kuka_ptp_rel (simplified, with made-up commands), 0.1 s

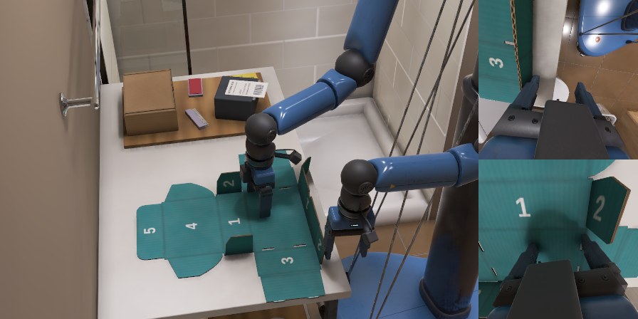R joints -24 14 79 -1 -90 24, 488 -38 865, 4 0 -100, -1 -100 0, 88. L joints -2 -14 112 0 -95 -98, 357 202 881, 6 -1 -100, -98 18 -6, 72. Torso joints 792. Base. Camera 867 1162 2057, -20 -74 -64, -96 29 -3

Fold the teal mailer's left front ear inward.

L: PTP_REL {A1 -1.24, A2 2.33, A3 -2.02, A4 -0.07, A5 -0.30, A6 1.24}
L: GRIP(72.5)
